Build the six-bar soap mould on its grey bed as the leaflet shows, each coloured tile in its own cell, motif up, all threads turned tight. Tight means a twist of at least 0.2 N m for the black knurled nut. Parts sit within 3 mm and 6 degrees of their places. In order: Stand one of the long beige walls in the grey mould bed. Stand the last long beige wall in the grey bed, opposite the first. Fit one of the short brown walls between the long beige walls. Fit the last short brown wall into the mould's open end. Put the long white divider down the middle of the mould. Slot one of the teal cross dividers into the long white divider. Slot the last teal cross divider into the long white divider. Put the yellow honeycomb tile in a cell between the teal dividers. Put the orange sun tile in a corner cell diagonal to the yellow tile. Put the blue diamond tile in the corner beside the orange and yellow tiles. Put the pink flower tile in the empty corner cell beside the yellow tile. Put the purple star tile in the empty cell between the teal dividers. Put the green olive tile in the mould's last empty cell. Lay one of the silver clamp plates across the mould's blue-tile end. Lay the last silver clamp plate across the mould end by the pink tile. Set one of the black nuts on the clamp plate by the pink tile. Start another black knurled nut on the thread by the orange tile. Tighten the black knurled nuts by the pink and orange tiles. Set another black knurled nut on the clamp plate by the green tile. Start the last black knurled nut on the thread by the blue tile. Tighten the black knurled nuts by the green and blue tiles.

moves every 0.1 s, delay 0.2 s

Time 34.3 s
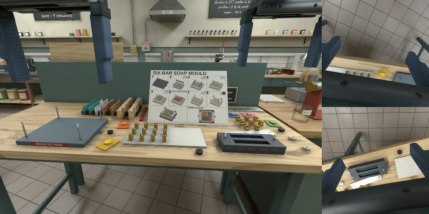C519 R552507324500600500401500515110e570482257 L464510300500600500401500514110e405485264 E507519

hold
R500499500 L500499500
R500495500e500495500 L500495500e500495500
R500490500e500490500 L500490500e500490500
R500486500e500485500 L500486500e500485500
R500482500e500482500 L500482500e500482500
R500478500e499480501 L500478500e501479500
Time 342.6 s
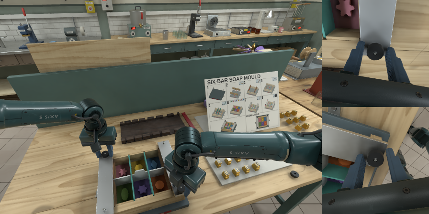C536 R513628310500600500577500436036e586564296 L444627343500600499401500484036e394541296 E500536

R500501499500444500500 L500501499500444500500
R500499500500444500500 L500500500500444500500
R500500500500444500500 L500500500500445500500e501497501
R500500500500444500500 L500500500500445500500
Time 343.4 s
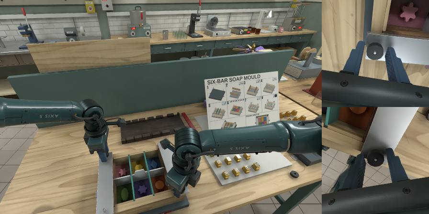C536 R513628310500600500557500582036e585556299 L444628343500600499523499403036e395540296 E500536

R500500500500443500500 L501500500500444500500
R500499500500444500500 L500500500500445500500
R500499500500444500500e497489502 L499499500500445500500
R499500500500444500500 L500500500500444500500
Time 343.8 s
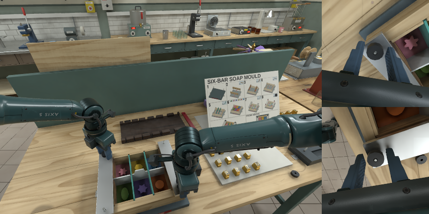C536 R513627310500600500477500597036e584552300 L444627343500600499587499451036e395539297 E500536

R500500500500444500500 L500500500500444500500
R500501500500444499500 L500501500500445500500
R500500500500444499500 L500500501500445500500e502496501
R500500500499444500500 L500500500500445500500
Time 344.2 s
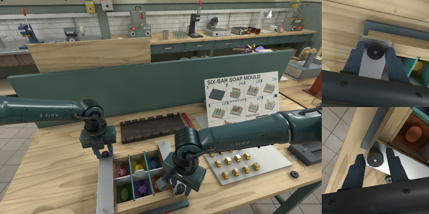C536 R513628310499600500412499548036e583549301 L444628343501600500595500531036e395539297 E500536

R501500500499444500500 L500499500500444500500
R500500501500444500500e497491501 L500500500499444500500
R499500500500444500500 L500500500499445500500
R500500500500443500500 L500500500500444500500
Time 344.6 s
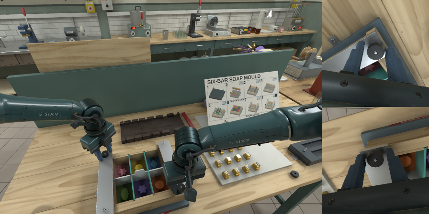C536 R513628310500600499405500468036e583546301 L444628343500600500542500591036e396537297 E500536

R500500500500451500464 L500500500500452500464
R500499500500490500500 L500500500500490500500
R500500500500532500500 L500500500500531500500e501498500
R500500500500553500500e502504499 L500500500500552500500
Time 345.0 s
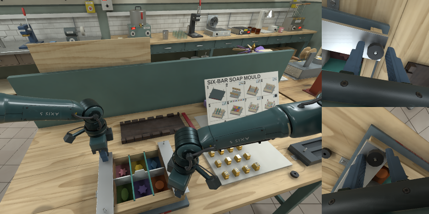C536 R513628310500600500457499410030e581544302 L444628343501600500466501594034e396537297 E500536

R500500500500556500500 L500500500500556500500
R500500500500557500500 L500500500500556500500
R500500500500556500500 L500500500500555500500
R500500500500556500500 L500500500500555500500
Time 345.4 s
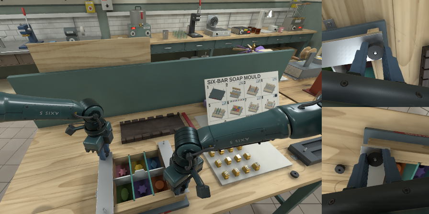C536 R513628310500600500412500452024e582545302 L444628343501600499527500596024e396537297 E500536

R500500500500556500500 L500500500500555500500
R500500500500556500500e501504499 L500500500501556500500
R500500500500556500500 L500500500501556499500
R500500500500556500500 L500500500500555499500
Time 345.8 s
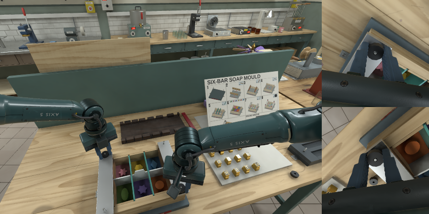C536 R513628310500600500405500532024e583549301 L444628343500600499588500547024e396539297 E500536

R500500500500557500500 L500500500500555500500
R500500500500557500500 L500500500500556499500e500500500
R500500500500556500500 L500500500500556499500
R500500500500556500500 L500500500500555500500
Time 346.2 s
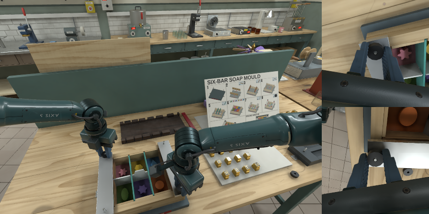C536 R513628310500600499460500592024e584551300 L444628343500600499594500467024e395540296 E500536

R500500500500556500500 L500500500500555500500
R500500500500556500500e501505498 L500500500500556499500
R500500500500556500500 L500500500500556499500
R500500500500557500500 L500500500500556500500
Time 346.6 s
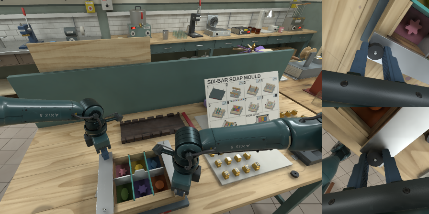C536 R513628310500600499541501591024e585555299 L444628343500600499540499408024e395540296 E500536

R500500500500557500500 L500500500500555500500e500499500
R500500500500556500500 L500500500500555500500
R500500500500556500500 L500500500500555500500
R500500500500556500500 L500500500500556499500
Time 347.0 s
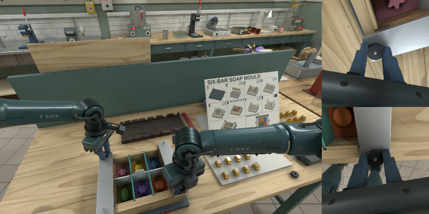C536 R513628310500600499595501530024e586559298 L444628343500600499460499409024e395541296 E500536

R500500500500556500500 L500500500500556499500
R500500500500556500500e500507498 L500500500501556499500e499499500
R500500500500556500500 L500500500501555500500
R500500500500556500500 L500500500500555500500
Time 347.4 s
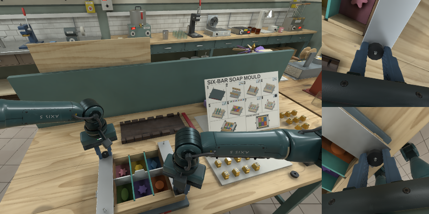C536 R513628310500600500587500450024e586563297 L444628343500600499405500468024e394542296 E500536

R500500500500552500500 L500500500500552500500
R500500500500533500500 L500500500500533500500
R500500500500512500500 L500500500500512500500
hold
